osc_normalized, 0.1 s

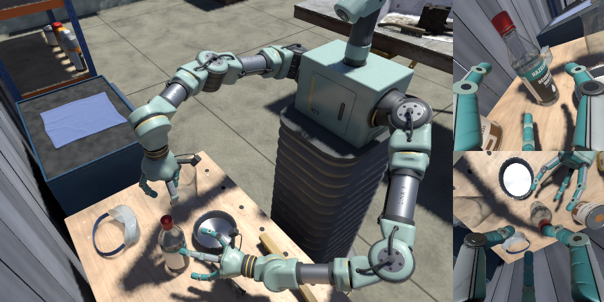R 645 -69 308, 0 0 -100, 89 46 0, 54, tips 0 -35 147, 30 18 147, -30 18 147. L 640 37 130, 57 -81 -14, -82 -57 0, 133, tips 0 74 148, 65 -38 148, -65 -37 148. Camera 813 483 966, -41 -61 -68, -81 58 -3

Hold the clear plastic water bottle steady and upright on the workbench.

[0.000, 0.000, 0.000, 0.000, 0.000, 0.000, 0.24, 0.000, 0.000, 0.000, 0.000, 0.000, 0.000, 0.000, 0.000, 0.000, 0.044, -0.051, -0.013, 0.000, 0.000, 0.000, -0.85, 0.000, -0.011, 0.004, -0.017, 0.006, 0.004, 0.016, 0.006, 0.004]
